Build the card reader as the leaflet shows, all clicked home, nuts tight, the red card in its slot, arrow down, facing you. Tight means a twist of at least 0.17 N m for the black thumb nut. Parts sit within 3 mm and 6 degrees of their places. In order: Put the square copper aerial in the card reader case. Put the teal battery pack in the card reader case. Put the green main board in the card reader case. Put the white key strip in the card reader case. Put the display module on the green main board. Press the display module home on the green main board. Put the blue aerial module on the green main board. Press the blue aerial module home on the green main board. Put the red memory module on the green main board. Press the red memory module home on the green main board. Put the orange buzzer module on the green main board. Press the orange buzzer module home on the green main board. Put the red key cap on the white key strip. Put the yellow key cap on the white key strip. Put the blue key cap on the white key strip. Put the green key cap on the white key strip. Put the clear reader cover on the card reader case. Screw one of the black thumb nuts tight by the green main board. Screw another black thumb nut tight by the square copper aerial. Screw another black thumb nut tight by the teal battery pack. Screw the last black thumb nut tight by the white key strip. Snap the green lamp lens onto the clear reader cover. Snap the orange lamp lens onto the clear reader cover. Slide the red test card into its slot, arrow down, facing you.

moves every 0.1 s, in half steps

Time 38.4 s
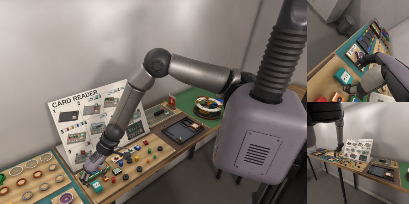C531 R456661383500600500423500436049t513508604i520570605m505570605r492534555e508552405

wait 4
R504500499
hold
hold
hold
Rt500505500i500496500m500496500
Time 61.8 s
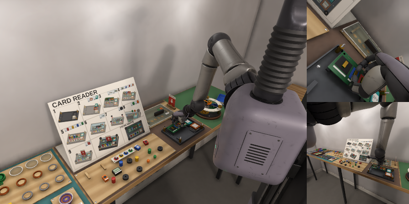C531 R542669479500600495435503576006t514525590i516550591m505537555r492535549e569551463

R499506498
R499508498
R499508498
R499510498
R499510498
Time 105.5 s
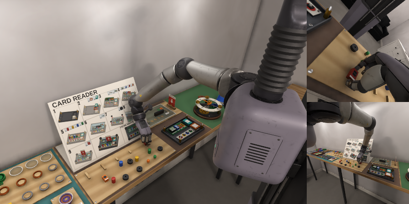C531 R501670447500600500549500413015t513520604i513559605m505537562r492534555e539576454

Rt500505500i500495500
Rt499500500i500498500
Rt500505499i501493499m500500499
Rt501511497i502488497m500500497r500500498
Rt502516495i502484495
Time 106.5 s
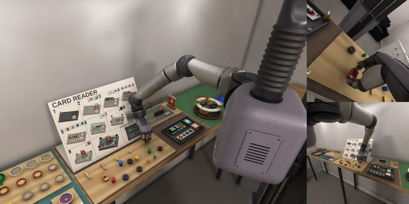C531 R502666447500600500552500414011t513523604i513556605m505537556r492534551e540573455

R513448508500452500500
R516460509500434500500m500500498r500500498
R516472511500422500500
R519480513500418500500
R520486514500416500500m500501498r500501498
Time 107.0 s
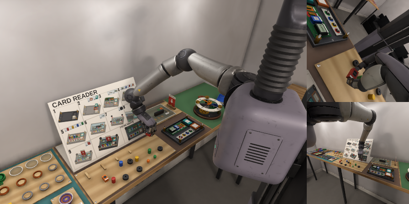C531 R505658450499600500587500451011t513523604i513556605m505537554r492534549e539567455

R522490514502416499500
R522492514502416499500
R522494514502416499500
R522496514500416500500t502516495r500501500e496472495
R522498516500416500500
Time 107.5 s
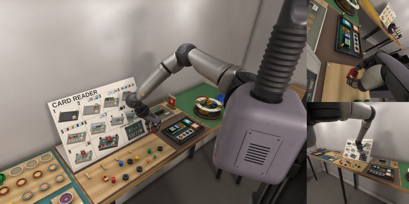C531 R509657453499600500600501507012t513523604i512556605m505538553r492535547e537561454

R522498516500416500500
R524498515500416500500
R524498515500416500500
R523498513500418500500
R522498514502418499500
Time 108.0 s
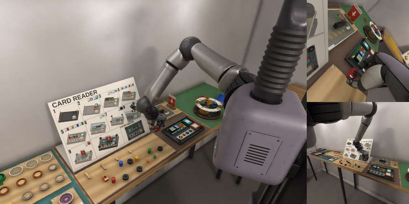C531 R514657457500600499576501565011t513523604i512556605m505538553r492536547e540555454

R522498514502416499500
R522498516500416500500
R522498516500416500500
R522498516500418500500
R522498516501416502500
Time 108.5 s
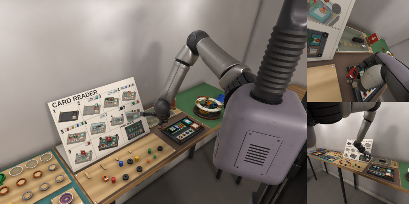C531 R519657461500600500523500597011t513523604i512556605m505538553r492536547e547549456

R522498516501416502500
R522498514500416500500e558482516
R522498514500416500500e562484515
R522498514500416500500e561484513
R531498523501422502500
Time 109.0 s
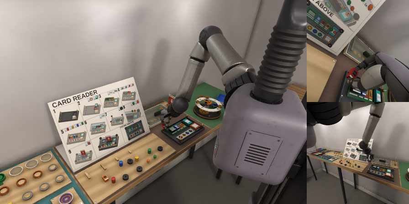C531 R524657466500600499455501589011t513523604i512556605m505538553r492536547e559545459

R548498535501434502500
R568500551502452499500
R587500564502474499500
R592510566
R583528559500498500500
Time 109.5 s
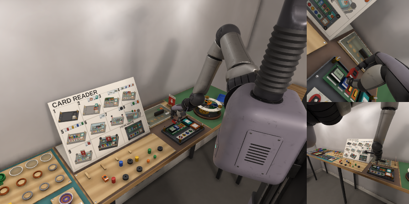C531 R540658478500600500433500574011t513523604i512556605m505538553r492536547e575542460

R561542543
R534548526
R517538513
R505522503
hold
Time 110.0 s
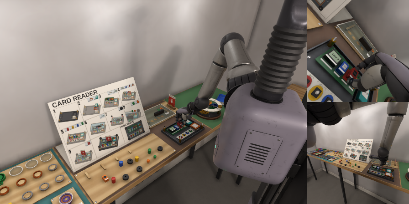C531 R547666483500600500433500574011t513523604i512556605m505538553r492536547e582550463

R499500498
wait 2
R497500499t500516495
R497502499
R497506499
R497508499
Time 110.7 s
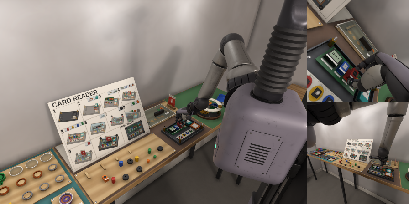C531 R547667483500600500433500574011t512523604i512556605m505538553r492536547e582551463

R499510498
R499508498
R499506498
hold
hold
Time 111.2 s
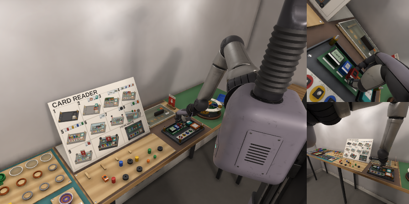C531 R546668483500600500433500574011t512523604i512556605m505538553r492536547e583553463

hold
Rt501508498i501492498
Rt501500500i500499500
Rt500499500i500502500
Rt500497500i500503500
Rt500497500i500504500
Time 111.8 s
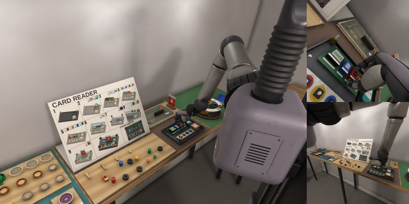C531 R547669483500600500433500574015t512520604i512559605m505538553r492536547e583553463

Rt500495500i500505500m500499502r500499502
Rm500499506r500499504
Ri500502500m500498506r500499504
Rm500499506r500499505
Rt501500500m500500504r500499504
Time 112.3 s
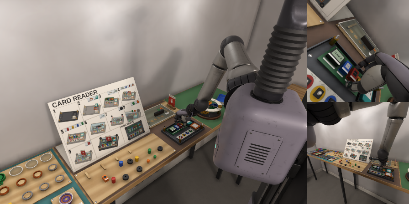C531 R546669483500600500433500574021t512516604i512563605m505536560r492534553e583553463

R499490498m500501503r500499503
R499476498m500501502r500500502
R491470510
R474478530
R468490538
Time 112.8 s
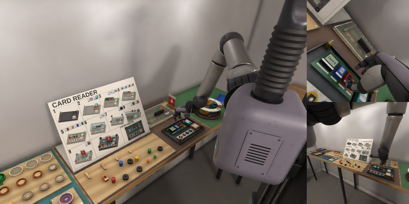C531 R544665485500600500433500574021t513516604i512563606m505537562r492534555e581550463

R478500529
R491506511
R498512501
R499516498
R499518498
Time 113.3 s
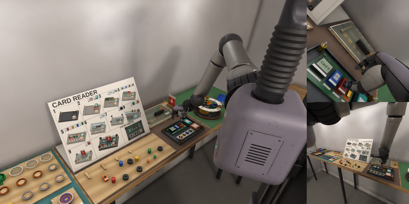C531 R542665488500600500433500574021t512516604i512563606m505537562r492534555e581552463

R501522497
R502526499
R504526499
hold
Rt502501501
R502526499
